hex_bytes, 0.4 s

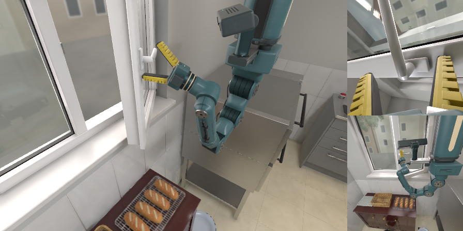R -72 205 599, -89 -42 19, -42 91 1, 92. Base. Camera 1972, 2 58 81, 100 -4 0

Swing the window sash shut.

7B989F9507FF81C7C8006800800800
